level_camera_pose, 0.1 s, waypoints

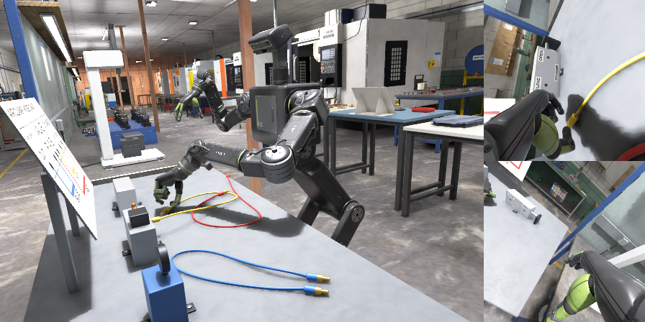R -270 166 1567, 0 100 0, -89 0 -45, 96, tips 15 -12 123, 21 106 124, 4 106 125, -13 107 122, -28 104 102. L -286 396 990, -21 86 -47, 91 0 -41, 14, tips 17 -26 106, 17 -67 108, 6 -44 74, -10 -40 66, -21 -39 60. Base. Camera 420, -2 25 97, 100 7 0
R433541642500600500411500455096t500500500i500500500m500500500r500500500l500500500 L429599497479586453591500459014t500500500i500500500m500500500r500500500l500500500 B500500500

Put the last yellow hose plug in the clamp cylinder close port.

R432542642500600500411500455096 L429602498478586454590500457014t499499500 B501499500
